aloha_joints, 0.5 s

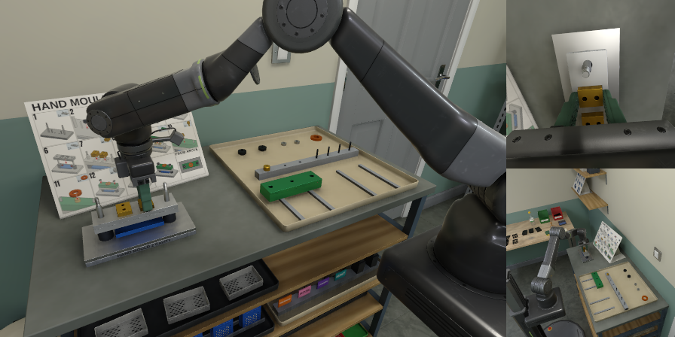R joints -54 64 47 0 69 144, 512 519 91, 0 0 -100, -100 -1 0, 36. Torso joints 539. Base. Camera -113 575 499, 77 -42 -48, -46 -89 3
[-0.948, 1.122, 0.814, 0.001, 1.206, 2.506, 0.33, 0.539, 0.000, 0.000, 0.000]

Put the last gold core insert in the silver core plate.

[-0.949, 1.122, 0.816, 0.002, 1.205, 2.507, 0.46, 0.539, 0.000, 0.000, 0.000]
